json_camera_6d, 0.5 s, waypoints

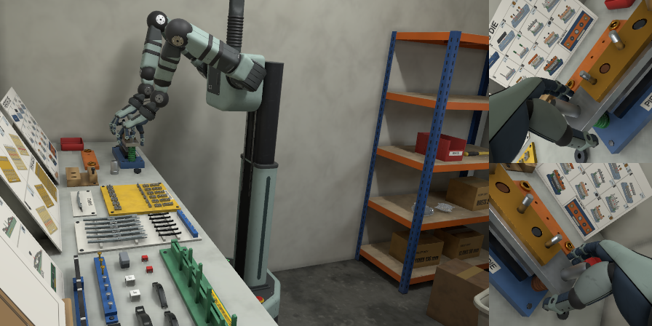R -514 -132 1768, -9 96 26, -86 5 -50, 66, tips 13 0 105, 20 78 105, 6 79 105, -8 34 55. L -430 -76 1587, -9 96 26, 94 0 33, 66, tips 13 0 105, 20 -79 106, 5 -79 106, -8 -34 55. Base. Camera 470, 8 -96 -26
{"right": {"position": [-0.514, -0.132, 1.768], "rotation": [0.496, 0.267, -0.826, -0.863, 0.053, -0.502], "gripper": 0.066, "thumb": [0.013, 0.000, 0.105], "index": [0.020, 0.078, 0.105], "middle": [0.006, 0.079, 0.105], "ring": [-0.008, 0.034, 0.055]}, "left": {"position": [-0.430, -0.076, 1.587], "rotation": [-0.315, -0.277, 0.907, 0.945, -0.002, 0.328], "gripper": 0.066, "thumb": [0.013, 0.000, 0.105], "index": [0.020, -0.079, 0.106], "middle": [0.005, -0.079, 0.106], "ring": [-0.008, -0.034, 0.055]}, "base": [0.000, 0.000, 0.000]}

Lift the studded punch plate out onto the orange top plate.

{"right": {"position": [-0.514, -0.133, 1.768], "rotation": [0.496, 0.267, -0.826, -0.863, 0.053, -0.502], "gripper": 0.049, "thumb": [0.013, 0.007, 0.105], "index": [0.020, 0.068, 0.105], "middle": [0.006, 0.069, 0.105], "ring": [-0.009, 0.034, 0.055]}, "left": {"position": [-0.430, -0.076, 1.587], "rotation": [-0.316, -0.277, 0.907, 0.945, -0.002, 0.328], "gripper": 0.050, "thumb": [0.012, -0.007, 0.105], "index": [0.020, -0.071, 0.105], "middle": [0.005, -0.069, 0.106], "ring": [-0.008, -0.034, 0.055]}, "base": [0.000, 0.000, 0.000]}
